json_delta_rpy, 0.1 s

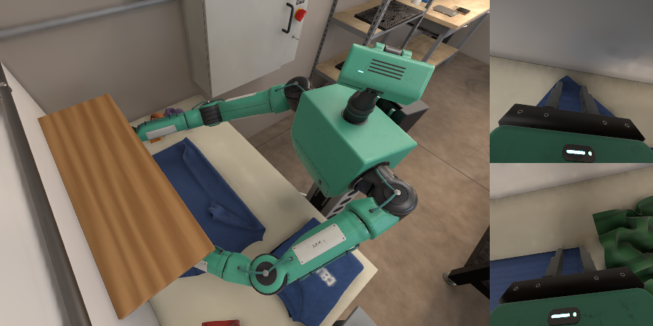R 850 -444 803, 44 12 -89, 27 -96 1, 33. L 823 61 806, 49 13 -86, 27 -96 0, 36. Base. Camera 598 348 1776, -27 -52 -81, -92 39 5

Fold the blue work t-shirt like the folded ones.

{"right": {"position": {"x": 0.6, "y": -0.2, "z": -1.1}}, "left": {"position": {"x": 0.4, "y": 0.0, "z": -1.1}}}
